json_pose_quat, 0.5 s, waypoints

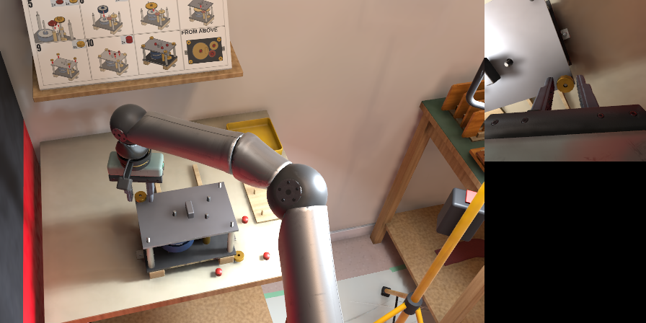R 660 -3 157, 0 0 -100, 56 83 0, 34. Base. Camera -40 268 1100, 52 -41 -74, -56 -82 6
{"arm": {"position": [0.660, -0.003, 0.157], "rotation": [0.001, -0.295, -0.956, 0.001], "gripper": 0.034}, "base": [0.000, 0.000, 0.000]}

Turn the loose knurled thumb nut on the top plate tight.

{"arm": {"position": [0.660, -0.003, 0.156], "rotation": [0.000, -0.159, -0.987, 0.001], "gripper": 0.000}}
